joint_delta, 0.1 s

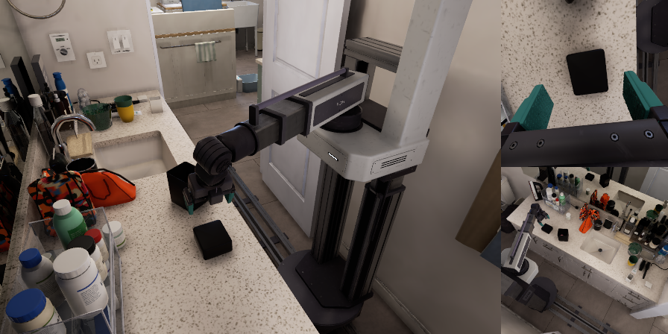R joints -21 77 68 -19 -97 109, 560 132 157, 0 -34 -94, -100 0 0, 94. Torso joints 769. Base. Camera 741 764 698, -36 -75 -56, -90 43 0

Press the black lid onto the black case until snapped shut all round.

T495
